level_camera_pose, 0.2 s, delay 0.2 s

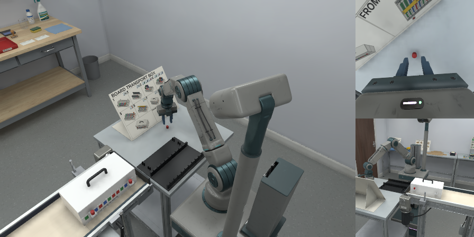R -68 1042 1199, 0 100 0, 95 0 32, 34. Base. Camera 1090, 0 65 76, 100 1 0
R483761550500600500595500532034 B500500500

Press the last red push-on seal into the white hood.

R483763549500600501595500532034
